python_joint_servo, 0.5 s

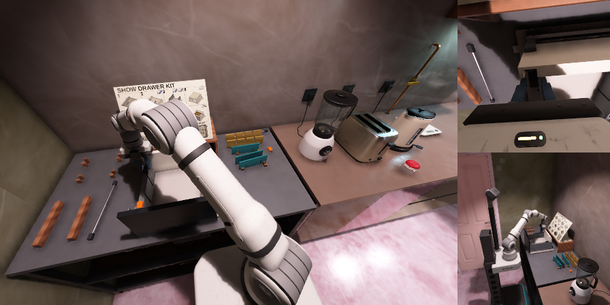R joints -37 47 71 6 68 35, 554 403 153, -15 1 -99, 0 -100 -1, 29. Torso joints 565. Base. Camera 3 134 738, 68 -15 -71, -21 -98 0
arm.servo_j([-0.650, 0.828, 1.242, 0.106, 1.193, 0.608])
arm.gripper.move(0.029)
torso.move(0.565)
base.move(0.000, 0.000, 0.000)

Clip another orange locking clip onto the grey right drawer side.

arm.servo_j([-0.563, 0.659, 1.439, 0.087, 1.166, 0.518])
arm.gripper.move(0.036)
